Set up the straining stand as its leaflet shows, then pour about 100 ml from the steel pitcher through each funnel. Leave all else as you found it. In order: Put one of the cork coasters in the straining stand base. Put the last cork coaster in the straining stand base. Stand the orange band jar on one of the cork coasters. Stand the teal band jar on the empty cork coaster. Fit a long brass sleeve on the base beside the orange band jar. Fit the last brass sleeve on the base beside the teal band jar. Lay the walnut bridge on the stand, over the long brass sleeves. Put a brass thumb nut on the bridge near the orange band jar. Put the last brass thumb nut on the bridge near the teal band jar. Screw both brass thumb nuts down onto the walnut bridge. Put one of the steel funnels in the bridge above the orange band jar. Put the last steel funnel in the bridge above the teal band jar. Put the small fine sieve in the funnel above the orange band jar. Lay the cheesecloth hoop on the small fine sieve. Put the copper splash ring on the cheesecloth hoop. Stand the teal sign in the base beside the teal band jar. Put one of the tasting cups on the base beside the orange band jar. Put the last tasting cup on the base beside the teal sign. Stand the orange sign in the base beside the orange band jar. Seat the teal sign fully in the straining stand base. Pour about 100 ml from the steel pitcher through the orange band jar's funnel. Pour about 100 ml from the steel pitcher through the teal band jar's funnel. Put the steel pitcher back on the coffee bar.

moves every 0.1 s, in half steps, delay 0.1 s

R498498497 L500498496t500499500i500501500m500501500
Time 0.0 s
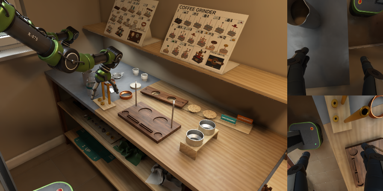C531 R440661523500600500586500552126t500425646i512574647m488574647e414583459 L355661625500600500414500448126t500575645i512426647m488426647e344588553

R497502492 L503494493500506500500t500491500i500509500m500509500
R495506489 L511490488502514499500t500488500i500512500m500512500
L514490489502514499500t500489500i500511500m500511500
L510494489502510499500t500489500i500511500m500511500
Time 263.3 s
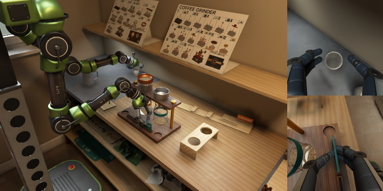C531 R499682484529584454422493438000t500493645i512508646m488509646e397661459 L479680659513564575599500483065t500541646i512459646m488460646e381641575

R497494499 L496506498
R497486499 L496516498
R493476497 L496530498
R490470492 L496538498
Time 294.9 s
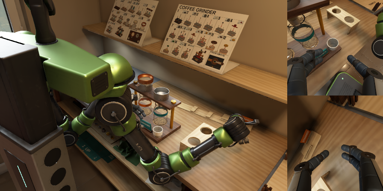C531 R618672449546582535496541409027t500478644i512522646m488522646e519679407 L494666467571571500499501400062t500540646i512461646m488461646e398689468

R592512605490538518500t500512497i500490498m500491498
R561514642477550505500t500497502i500500501m500501501
R536516655474558493500t500506498i500495499m500495499
R519514654475560483500t500494502i500503501m500503501
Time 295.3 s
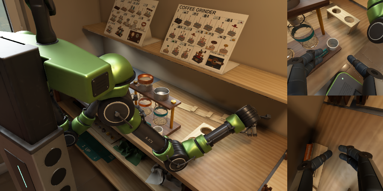C531 R632676469545588516469532410017t500483644i512517645m488517645e528671420 L494666467571571500499501400062t500540646i512461646m488461646e398689468

R507512648479556475500i500503501
R506508634487550473500t500495502m500503501
R502508618492544472500
R505504589496532479500
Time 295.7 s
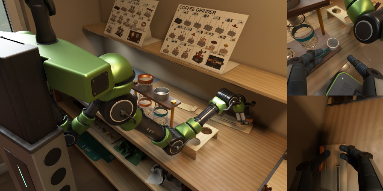C531 R634678489556583494448529420023t500479645i512519646m488519646e525668434 L494666467571571500499501400062t500540646i512461646m488461646e398689468

R504500562497522485500
R503498531
hold
hold
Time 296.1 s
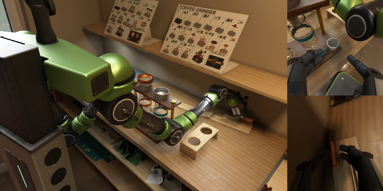C531 R636679499561578485440532426024t500479646i512520646m488520646e525663444 L494666467571571500499501400062t500540646i512461646m488461646e398689467

hold
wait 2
R502498503497500502500
R507502507493500507500
R514506515485500514500
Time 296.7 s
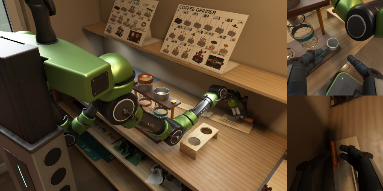C531 R636679500560578484440531426024t500479646i512520646m488520646e526661445 L494666467571571500499501400062t500540646i512461646m488461646e398689468

R517512520481498519500
R513522516485498517500
R505530508490498511500
R498532501
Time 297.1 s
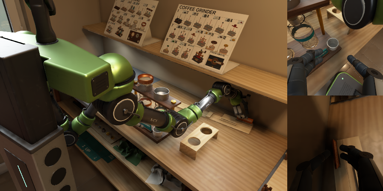C531 R639681502553581477439519423024t500479646i512520646m488520646e531654449 L494666467571571500499501400062t500540646i512461646m488461646e398689468

R497524499
R497514499
R497506499
hold
